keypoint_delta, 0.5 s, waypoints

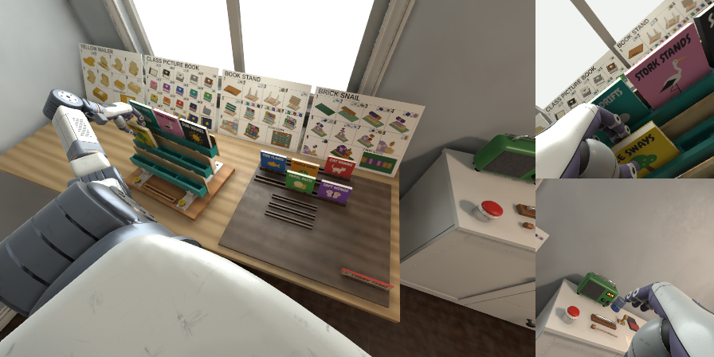R 594 373 47, 32 85 42, 50 -53 68, 96, tips 15 -12 123, 21 106 124, 4 106 125, -13 107 122, -28 104 102. L -483 525 637, 10 98 16, -45 19 -87, 20, tips 15 -29 124, 23 -65 125, 6 -65 125, -10 -41 65, -22 -39 59. Base. Head 37 52. Camera 753, 0 79 61, 100 0 0

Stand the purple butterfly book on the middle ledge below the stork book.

R499501499503500503501497502t500500500i500500500m500500500r500500500l500500500 L500478499502499504498501496t500501500i500500500m500500500r500500500l500500501 B500500500
